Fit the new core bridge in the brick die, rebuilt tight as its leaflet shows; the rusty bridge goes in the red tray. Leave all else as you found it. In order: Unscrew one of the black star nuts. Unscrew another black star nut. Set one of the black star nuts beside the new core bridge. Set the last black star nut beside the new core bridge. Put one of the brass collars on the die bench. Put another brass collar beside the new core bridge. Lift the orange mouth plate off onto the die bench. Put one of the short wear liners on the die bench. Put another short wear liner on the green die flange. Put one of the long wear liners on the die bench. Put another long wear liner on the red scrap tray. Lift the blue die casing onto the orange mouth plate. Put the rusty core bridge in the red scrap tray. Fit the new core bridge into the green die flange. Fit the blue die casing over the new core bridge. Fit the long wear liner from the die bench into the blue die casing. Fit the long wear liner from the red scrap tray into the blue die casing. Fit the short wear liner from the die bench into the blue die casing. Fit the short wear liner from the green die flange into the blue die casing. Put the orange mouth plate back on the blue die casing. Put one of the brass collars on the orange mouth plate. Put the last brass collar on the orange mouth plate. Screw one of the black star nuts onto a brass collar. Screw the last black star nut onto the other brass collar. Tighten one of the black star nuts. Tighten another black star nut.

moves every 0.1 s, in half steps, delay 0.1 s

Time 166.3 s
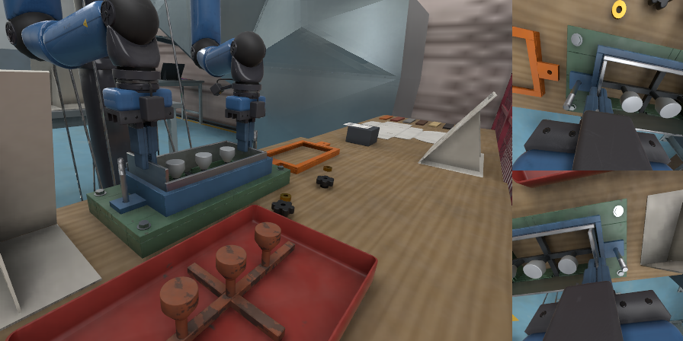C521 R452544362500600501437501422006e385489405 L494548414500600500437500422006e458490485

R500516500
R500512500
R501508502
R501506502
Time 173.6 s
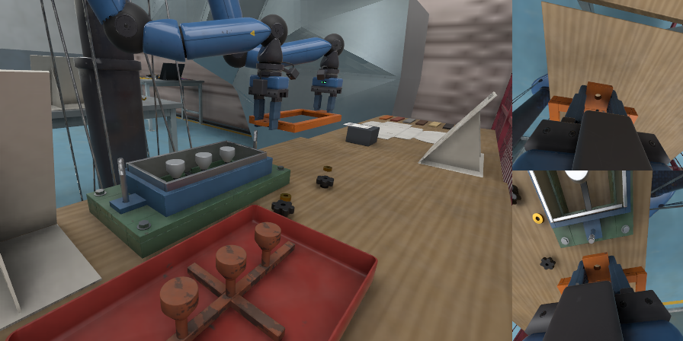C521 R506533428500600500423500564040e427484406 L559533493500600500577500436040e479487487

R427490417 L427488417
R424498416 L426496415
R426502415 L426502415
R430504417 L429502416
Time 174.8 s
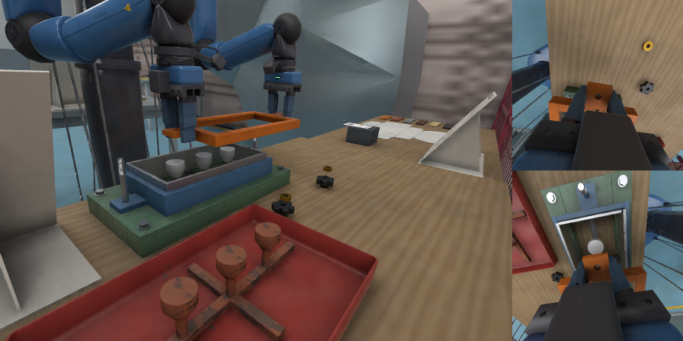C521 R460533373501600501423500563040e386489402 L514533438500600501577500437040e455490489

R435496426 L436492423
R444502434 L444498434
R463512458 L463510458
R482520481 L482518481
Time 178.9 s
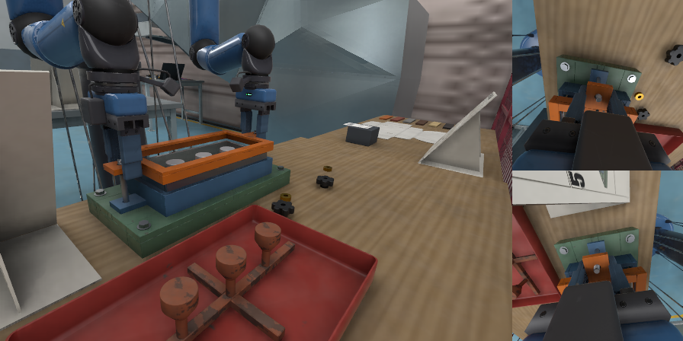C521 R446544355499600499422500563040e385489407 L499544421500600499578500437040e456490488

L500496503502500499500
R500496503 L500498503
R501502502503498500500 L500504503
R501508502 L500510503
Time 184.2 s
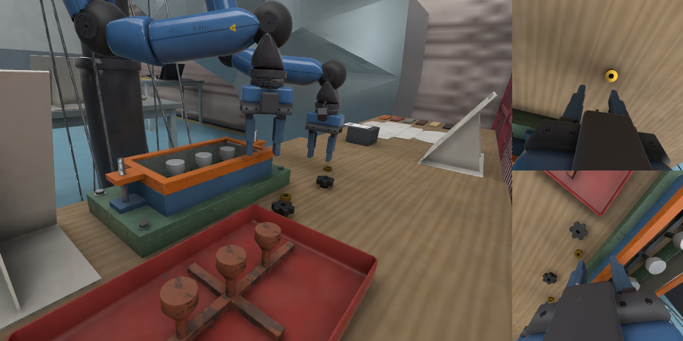C521 R509541384500600499402500480045e431483394 L553561440499600500587501450045e484485474

R543582519500482497500 L525514507499498498500
R535586515500486497500
R527572510500490497500
R517550507499492498500
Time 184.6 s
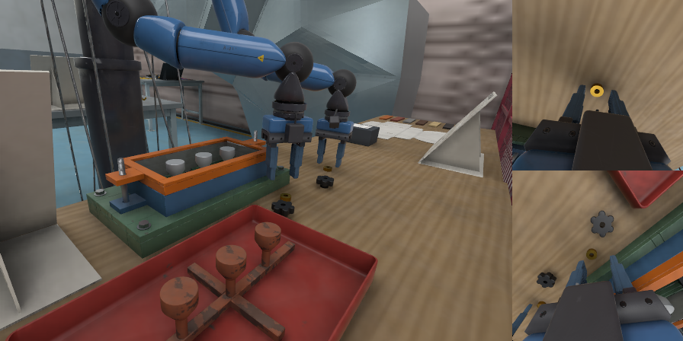C521 R519558388500600499406499467045e443477394 L558564442500600499587500451045e487484473

R508528504
R503510500
R500502500502500499500
hold
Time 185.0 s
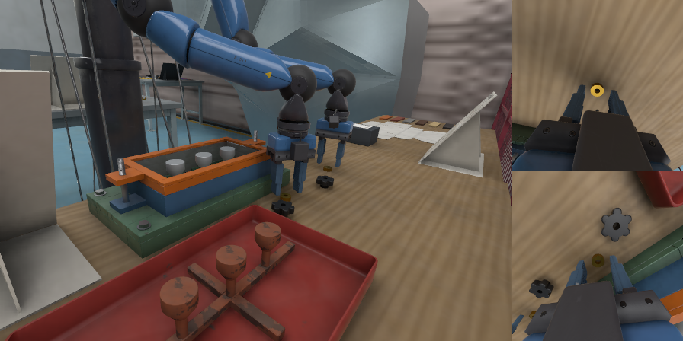C521 R520564389500600499407500465045e446475394 L558564442500600499587500451045e487484473

hold
R497514500 L500512500503500500500
R498526501501500502500 L500524503
R498520501 L501520502
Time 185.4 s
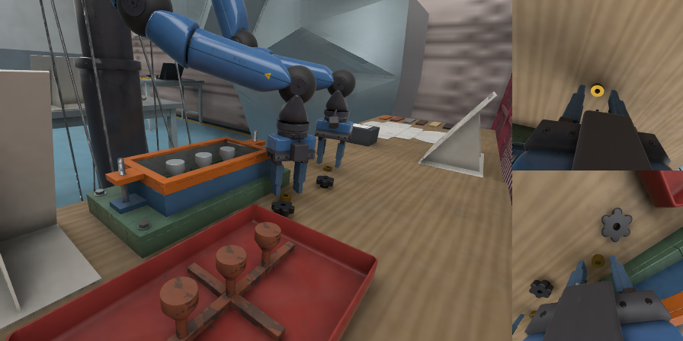C521 R520566389500600500407500464045e448474394 L557566442500600500587500451045e488484473

R500510500 L500512500
hold
L498500501
hold
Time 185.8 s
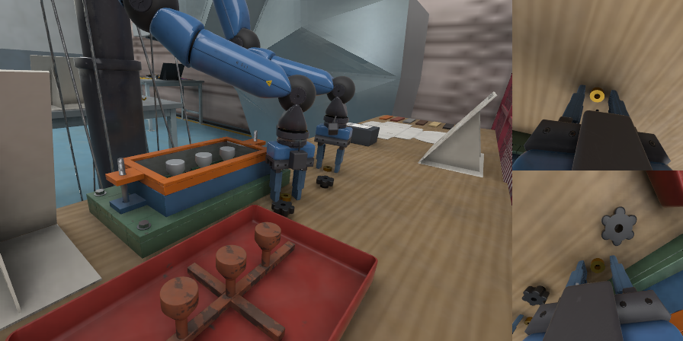C521 R520568389500600500407500464045e449473394 L557568442500600501587501451045e488483472

R500500500500500500460 L500498500500500500460
R500500500500500500460 L500500500500500500460
R501498502500500500460 L500500500500500500460
hold
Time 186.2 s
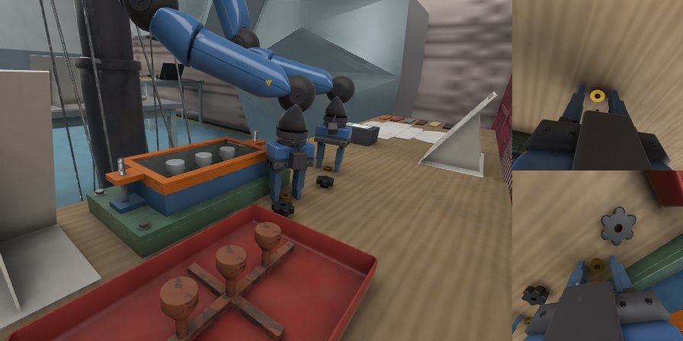C521 R520568389500600500407500464045e449473394 L557568442500600501587500451043e488483472

R500500500500500500460 L500498500500500500465
hold
hold
L500500500
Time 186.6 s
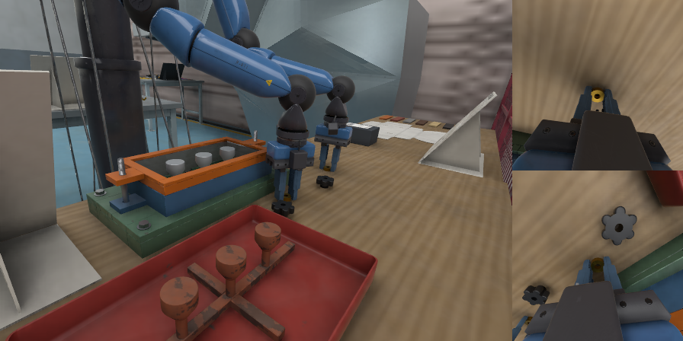C521 R520568389500600500407500464023e449473394 L557568442500600501587500451023e488483472

R497492500 L497494500
R493478497500498500500 L496482498
R481460491500492500500 L480470492500498500500
R461442483500484500500 L456460487500496500500
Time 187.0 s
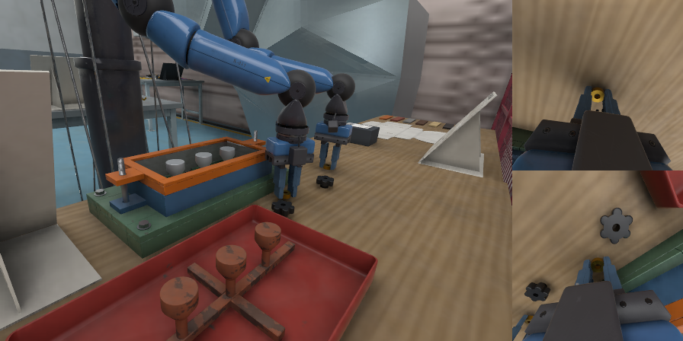C521 R519563388500600500408500462023e444477394 L556565441500600501588500452023e486484473

R448428478500480500500 L435454480500494500500
R441420475500478500500 L421450475500494500500
R437418473500476500500 L413448471500492500500
R432424470500474503500 L413446471498492501500
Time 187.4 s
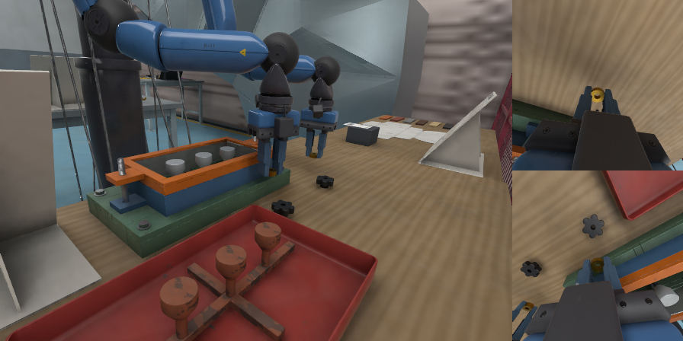C521 R506546382501600500415501447023e427485393 L540554436501600501590500456023e472488477

R425442467500470503500 L413446471498492501500
R415470462500466503500 L416444471500492503500
R408490460498464501500 L416442471501492502500
R404496457500462500500 L416438471500494500500
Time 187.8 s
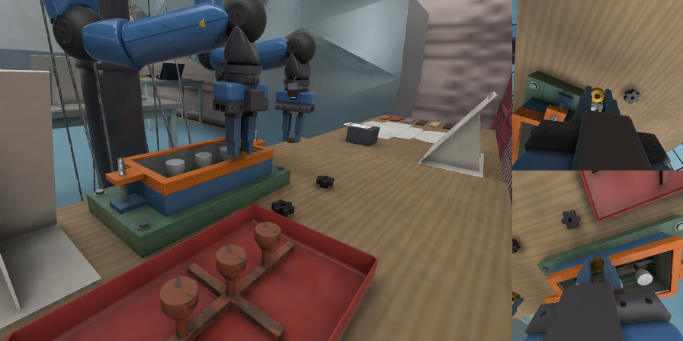C521 R488538374501600500431500428023e411489394 L521541429501600500592500462023e462490482

R404496457500462500500 L414444472498494501500
R404492457498462501500 L414460472500492503500
R407488458500462503500 L429482476500494503500
R407486458500462503500 L454504483501496502500
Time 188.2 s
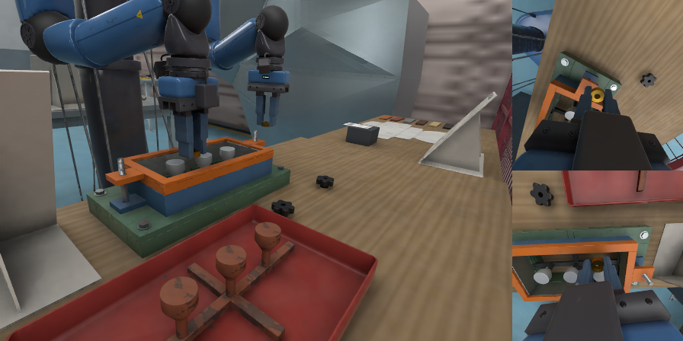C521 R468536365501600500455501411023e396490398 L504532423501600500594499466023e457490486

R408486460498462501500 L476512490
R411488460498464501500 L492508496
R427492466498472501500
R449500477498480501500
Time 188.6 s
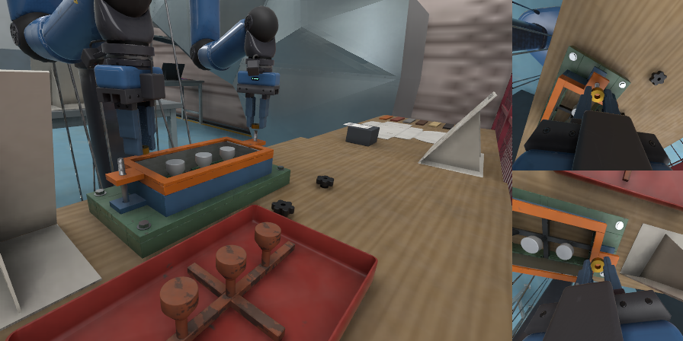C521 R449534356501600500479501402023e387489405 L501534422500600500594500467023e457490487

R472506488500488503500
R488504494
L500500500
hold
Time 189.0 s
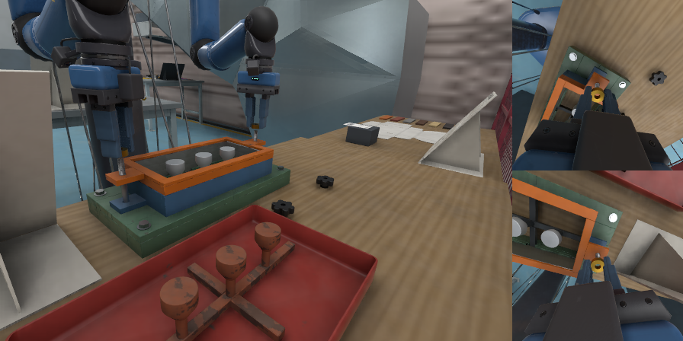C521 R445534354500600500484500401023e386489406 L501534422500600500594500467023e457490487

hold
R503502500499500498500 L498502501
R503504500 L498504501497498500500
R500510500 L498510501
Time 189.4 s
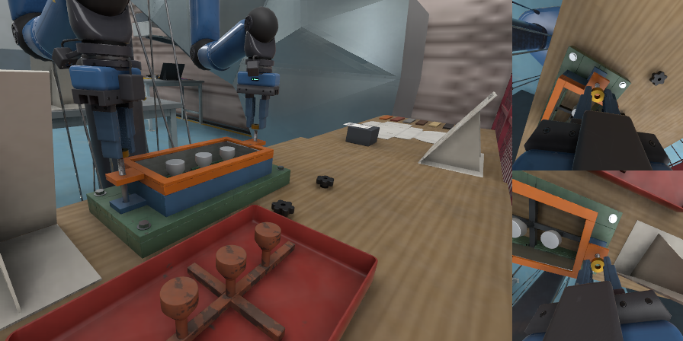C521 R446535354500600500484500401023e386489406 L501535422500600500595500467023e456490487

R500516500 L500516503
R500522500 L498522501
R500524500 L500526500
R500526500 L500528500
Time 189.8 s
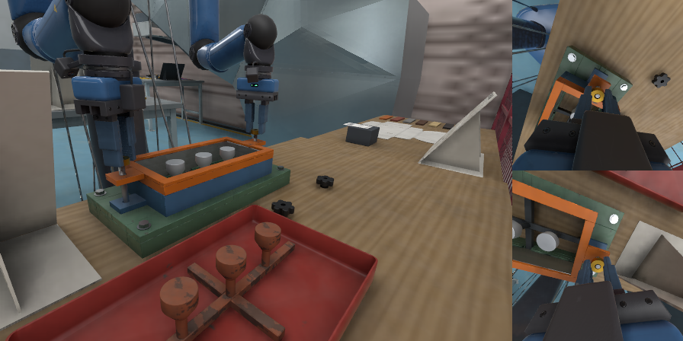C521 R446540354500600500484500401023e386489407 L501540422500600499595500468023e456490488

R500526500 L500526500
R500516500 L500514500
hold
hold
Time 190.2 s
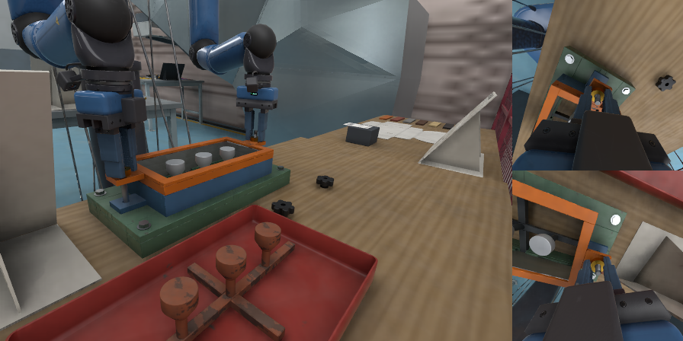C521 R446543354501600500484500401023e385489407 L501543422500600499595499468023e456490489

R500502500500500500522 L500502500500500500522
hold
hold
hold
hold
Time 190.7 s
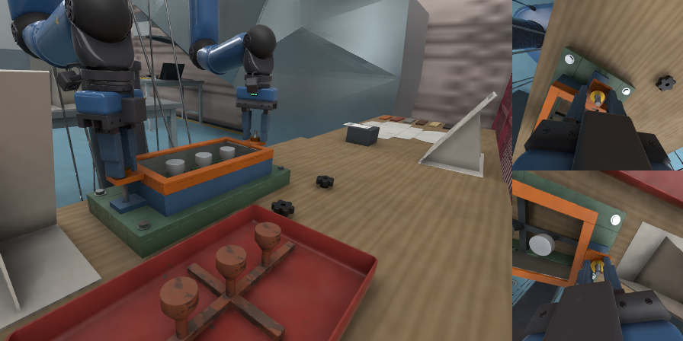C521 R446543354501600500484500401031e385489407 L501543422500600499595500468045e456490489

hold
hold
hold
R500490500 L500490500
R501472502 L500476500
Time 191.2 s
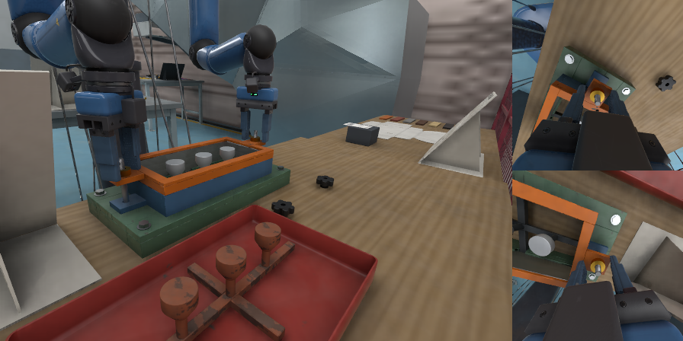C521 R446543354501600500484500401045e385489407 L501543422500600499595500468045e456490489

R515466504500494500509 L506460498500500500509
R537474508500486500500 L517450496
R565490513501478502500 L536458489
R589508518501470502500 L562480483
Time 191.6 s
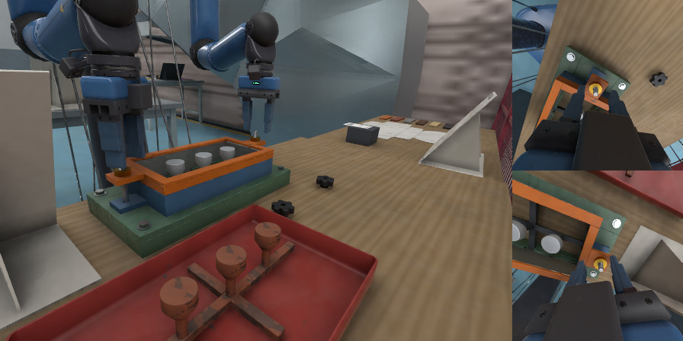C521 R451537356501600499491499400045e389490402 L503534422500600499595499467045e458490485

R603516521500464500500 L575510479
R607514523500462500500 L577538478
R607506523502462499500 L575556479
R607498523502464499500 L573562483
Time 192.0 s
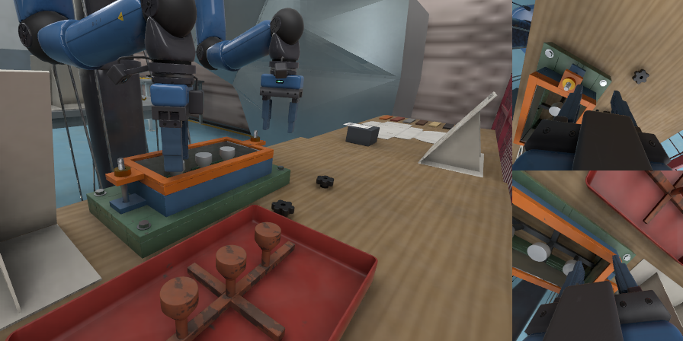C521 R473540361499600499518500402054e404490394 L519538417500600499595500468054e467489475

R605498524502464499500 L572562481
R602506524500464500500 L574560480
R593526520499466498500 L574556480502500499500
R583552517500470497500 L571552479
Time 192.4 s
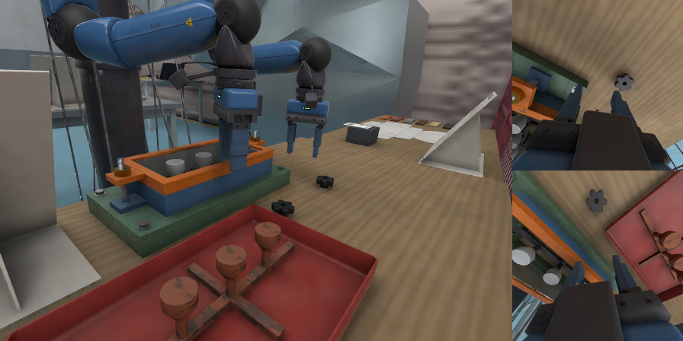C521 R496541366499600499544500410054e422486390 L536552413499600500595500468054e479485466

R572570515502474499500 L561542482
R566574514502476499500 L541528488
R558562513500480497500 L523514494
R540540508499486498500
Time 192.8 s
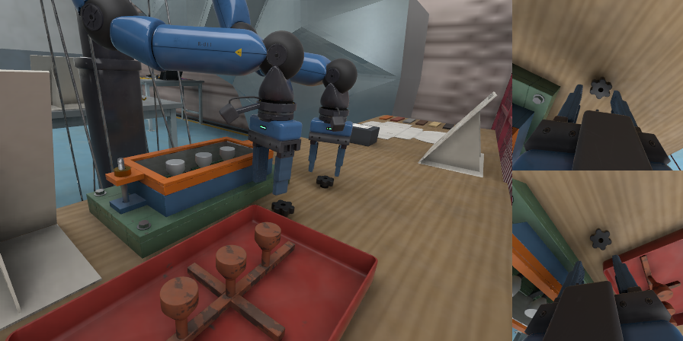C521 R512556370499600500561501421054e438479388 L547560410499600501595501468054e489480460

R522522507499492498500 L500500500
R507508503
hold
hold
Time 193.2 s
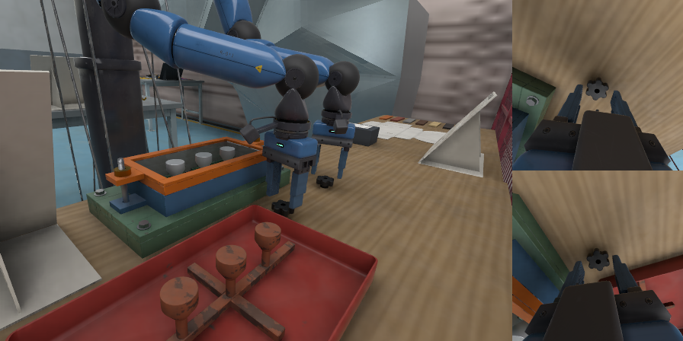C521 R517560371500600500565500424054e442477387 L548560410500600500595500468054e489480460

hold
hold
R502526499 L500524500
R502546499 L501546502
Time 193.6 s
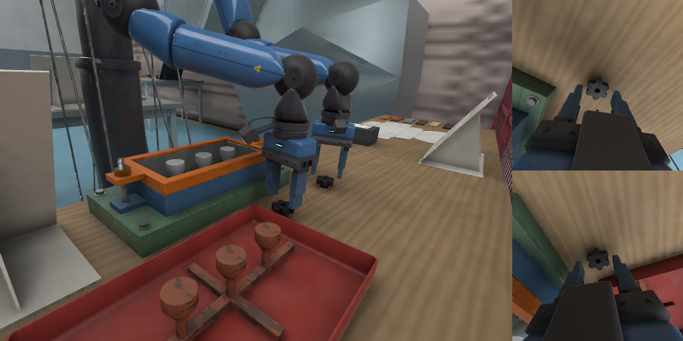C521 R517561371500600500565500424054e443476387 L548561410500600500595500468054e489480459

R502536499 L500536503
R502516499 L500514500
L499504498
R498500501
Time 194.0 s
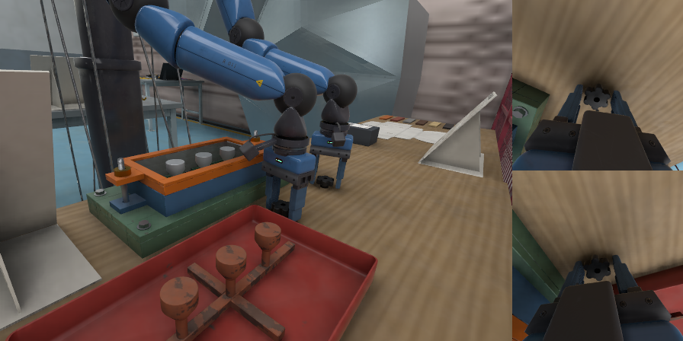C521 R517568371500600500565500424054e446474386 L548568410500600500595500468054e491478458

hold
R500498500500500500460 L500498500499500498460
R502500499500500500460 L501500502500500500460
R500500500500500500460 L501500502500500500460
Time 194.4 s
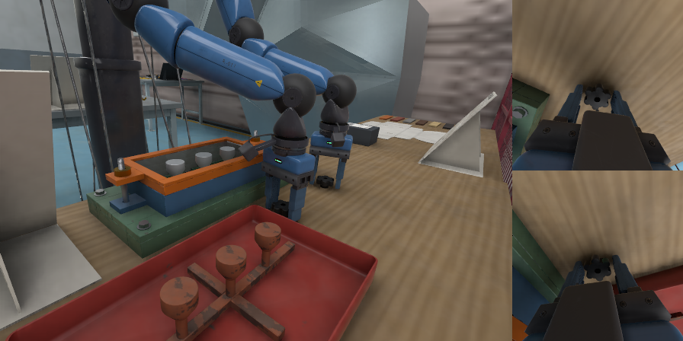C521 R517568371500600500565500424054e447474386 L548567410500600500595499468054e491479458

L500500500
hold
R500498500500500500460 L498498501500500500460
R500496500500500500490 L498496501500500500490
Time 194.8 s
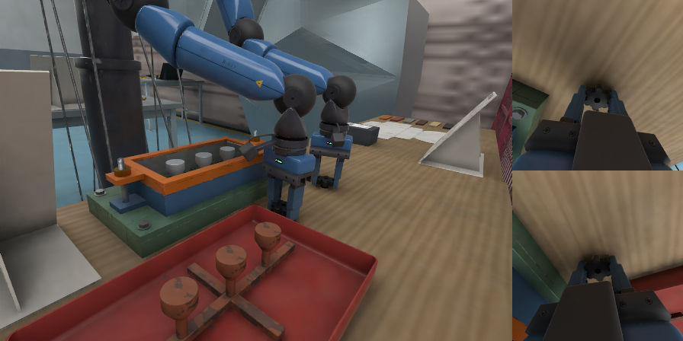C521 R517568371500600500565500424042e447474386 L548568410500600500595500468042e491479458

R497486500500500500490 L496486501500498500490
R489474498500498500490 L490472502500496500490
R471458494500494500500 L467456509500486500500
R449444490500490500500 L440444515500474500500
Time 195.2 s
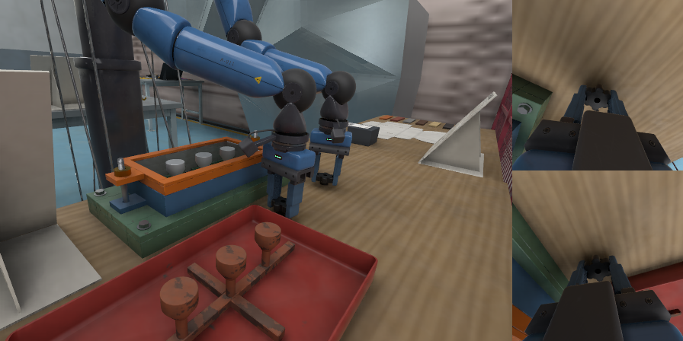C521 R515564370500600500566500425042e440478387 L546563411500600500596500471042e486482462

R433430488500488500500 L422436521500466500500
R426424486500488500500 L416432523500462500500
R426422486501488502500 L417430521501462502500
R425428484501486502500 L420428522500462503500
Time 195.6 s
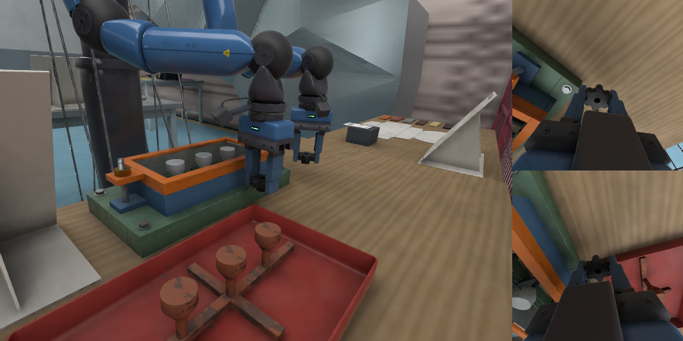C521 R501548367501600500572499431042e422486390 L529549415501600500600499496042e471488473

R416450481500484503500 L423428522500462503500
R405470479500482503500 L422430521501464502500
R396484478500482500500 L422452521501464502500
R393488477500482500500 L425478521501466502500
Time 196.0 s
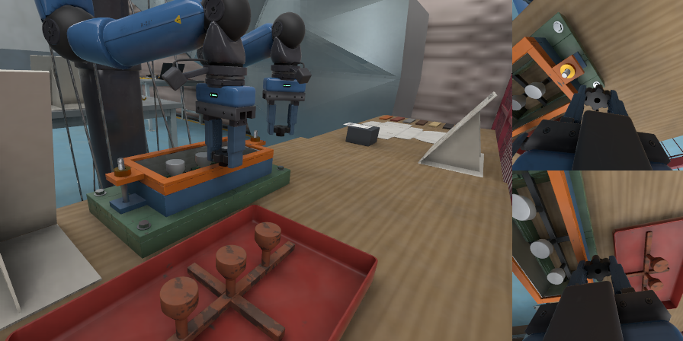C521 R482538363501600500580500441042e406489393 L512534419501600499597499524042e461490482

R395486479498480501500 L441496517501474502500
R396482478498480501500 L462506509501482502500
R402482479500482503500 L483506504
R410484480500484503500
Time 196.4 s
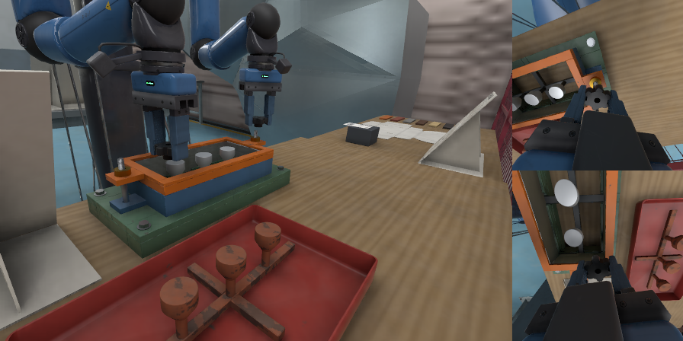C521 R459535358501600500588499453042e391490401 L501533422500600500591500541042e457490487

R432494484500486503500
R453502489498490501500 L500500500500498500500
R477502494
hold
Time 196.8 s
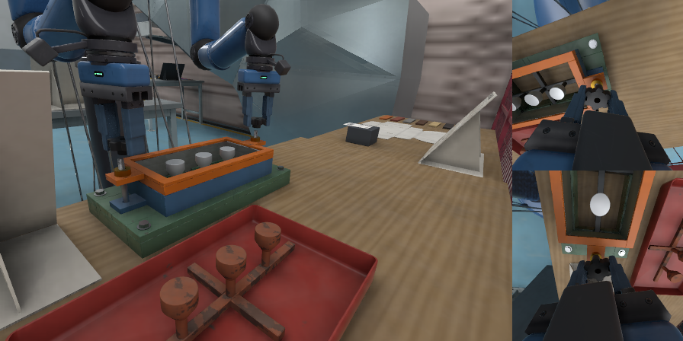C521 R446533354500600500592500461042e386489406 L501533422500600500591500541042e457490487

R500500500501500502500
hold
hold
R500504500 L499504498
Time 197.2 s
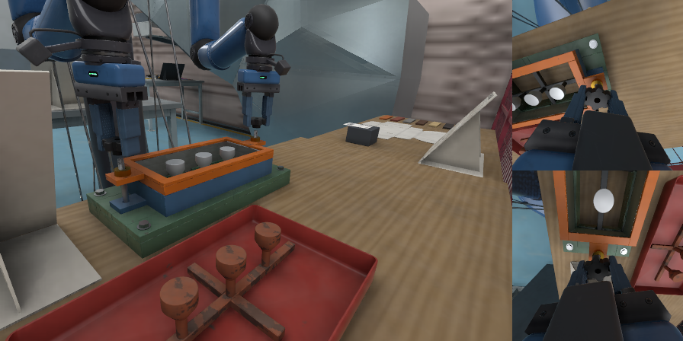C521 R446533354500600500592500461042e386489406 L501533422500600500591500541042e457490487

R499508498 L497508500
R499514498 L498514501499500498500
R500518500 L500518500
R501520502 L500520500
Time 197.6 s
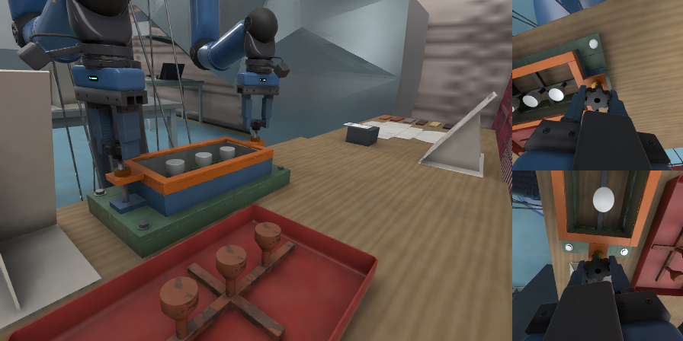C521 R446536354500600500592500461042e386489406 L501536422500600500591500541042e456490488

R500518500499508498500 L500520500500508500500
R500512500499544498500 L500512500500544500500
R500506500499584498500 L500506500498584501500
R500504500502604499500 L500506500498602501500
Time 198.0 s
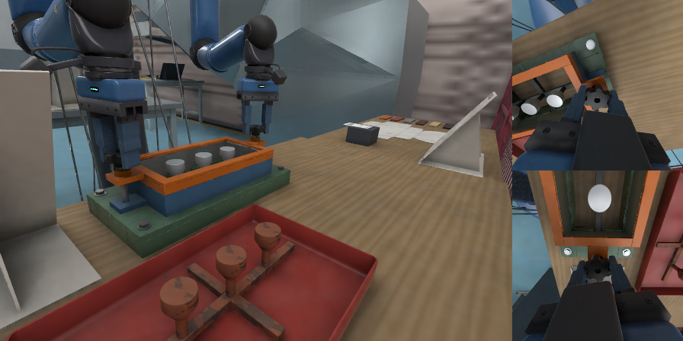C521 R446539354500600500581500441042e386489406 L501538422500600500598500520042e456490488

R500504500500608500500 L499506498500604500500
R500504500499606498500 L499506498500604500500
R500504500499608498500 L499506498500606500500
R500504500500608500500 L499506498500606500500
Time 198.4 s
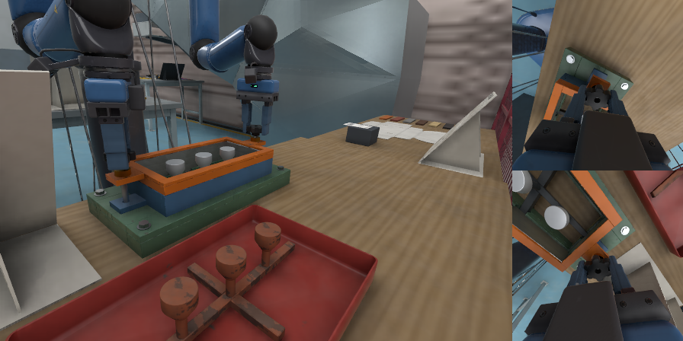C521 R446539354500600500514500401042e386489406 L501538422500600500583500445042e456490488

R500504500499608498500 L499506498500606500500
R500504500499608498500 L498506501500606500500
R500504500500608500500 L498506501500606500500
R500504500500606500500 L498506501500604500500
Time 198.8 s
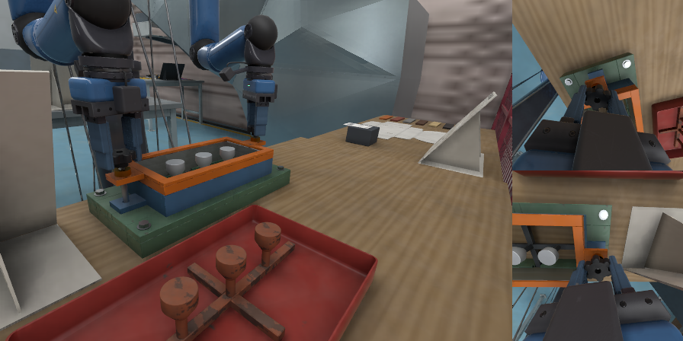C521 R446539354500600500437500422042e386489406 L501538422500600499519500402042e456490488

R500504500500606500500 L498504501500606500500
R500504500500608500500 L498504501502606499500
R500504500500608500500 L498504501502604499500
R500504500500608500500 L498504501502604499500
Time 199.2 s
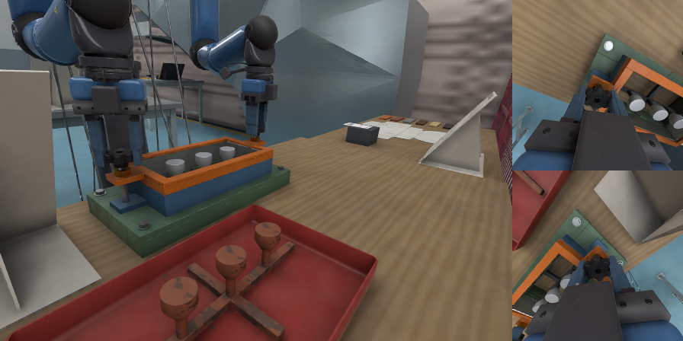C521 R446539354500600500400500492042e386489406 L501538422500600500443500418042e456490488

R500504500500606500500 L498504501502606499500
R500504500500606500500 L498504501502606499500
R500504500500608500500 L498504501502604499500
R500504500500608500500 L498504501502604499500
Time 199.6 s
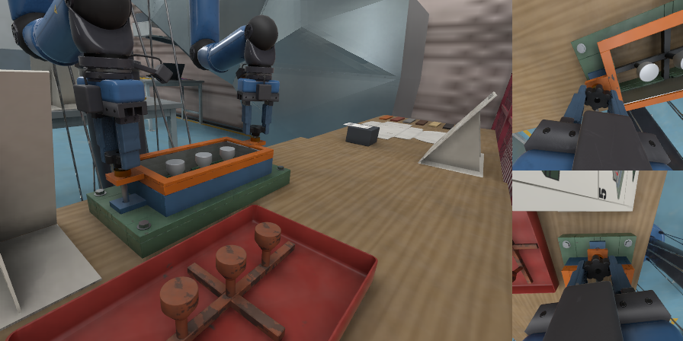C521 R446539354500600500425500566042e386489406 L501539422499600500402500482042e456490487

R500504500500608500500 L498504501500606500500
R500504500500608500500 L500504500499606498500
R500504500500608500500 L500504500500606497500
R500504500500608500500 L500504500499606498500
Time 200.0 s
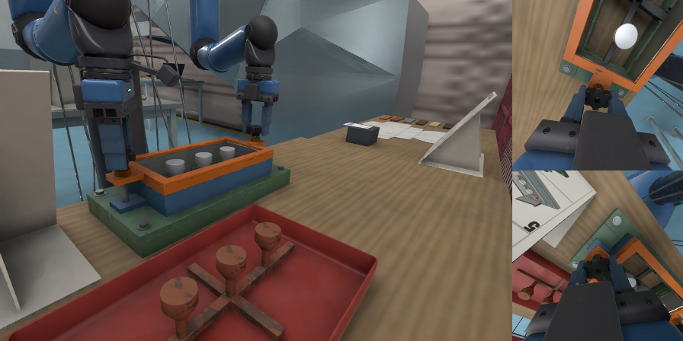C521 R446539354500600500496500600042e386489406 L501539422500600500418500558042e456490487

R500502500500600500500 L500504500499604498500
R500502500500562500500 L500504500499606498500
R500502500500522500500 L500504500499606498500
L500504500499604498500
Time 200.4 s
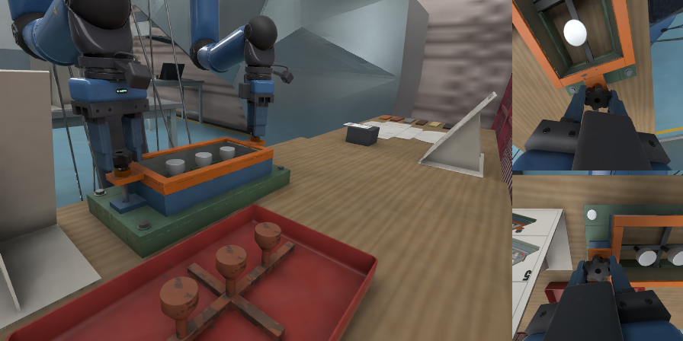C521 R446539354500600500551500586042e386489407 L501539422500600500484500599042e456490488

L500504500500604500500
L500504500500606500500
L500504500500598500500
L500504500500562500500
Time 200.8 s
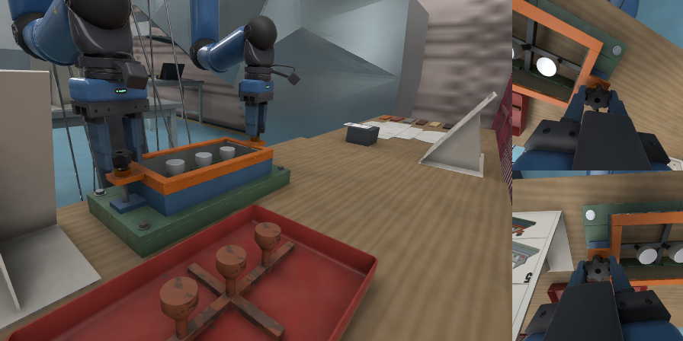C521 R446539354500600500552500586042e386489407 L501539422500600500558500581042e456490488

hold
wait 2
R500502500500500500514 L500504500500500500514
R500502500500500500512 L500504500500500500512
hold
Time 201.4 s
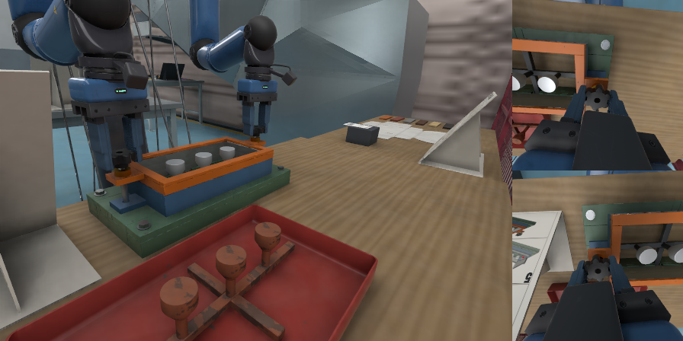C521 R446539354500600500552500586042e386489407 L501539422500600500572500570042e456490488

hold
hold
R500500500 L500500500
R500500500500478500500 L500498500500476500500
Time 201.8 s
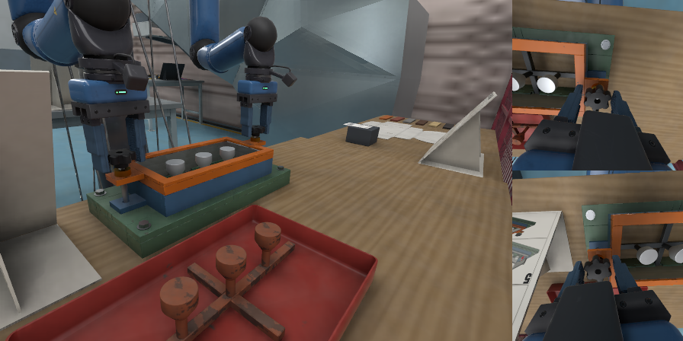C521 R446539354500600500552500586054e386489407 L501539422500600500572500570054e456490488

R500500500500438500500 L500498500500434500500
R500500500500410500500 L500500500500406500500
R500498500500400500500 L500500500500396500500
R500498500500400500500 L500500500499394498500
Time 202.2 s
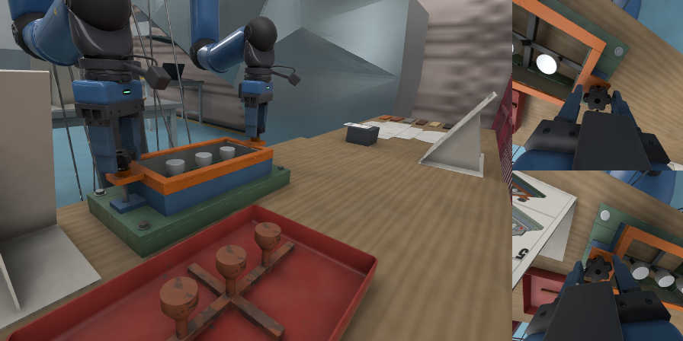C521 R446539354500600500495500600054e386489406 L501539422500600500517500599054e456490488

R500500500500400500500 L500498500499394498500
R500500500500400500500 L500500500500394500500
R500500500500400500500 L500500500500394500500
R500500500500400500500 L500500500500394500500
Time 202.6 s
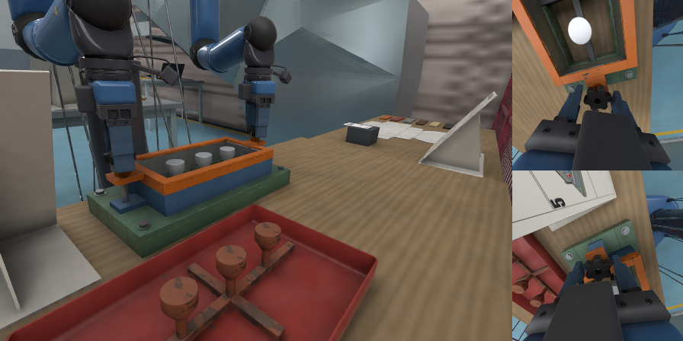C521 R446539354500600500427500568054e386489406 L501539422501600500441500580054e456490488

R500500500500400500500 L500498500498394501500
R500500500500400500500 L500500500498394501500
R500498500500400500500 L500500500500394500500
R498498501500402500500 L498500501500396500500
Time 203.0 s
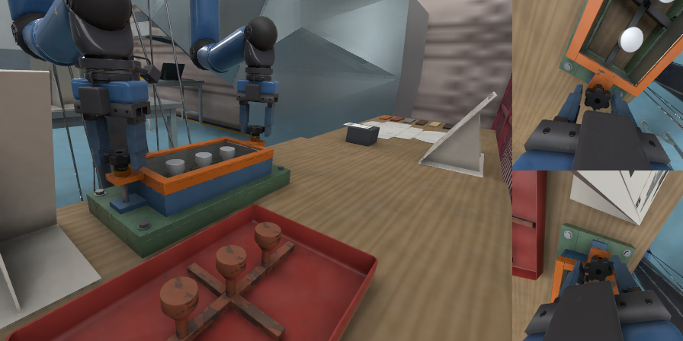C521 R446539354500600500400500499054e386489407 L501539422500600500401500512054e456490488

R498500501500402500500 L500498500500396500500
R500500500500400500500 L500500500500394500500
R500500500500400500500 L500500500500394500500
R500500500500400500500 L500500500500394500500
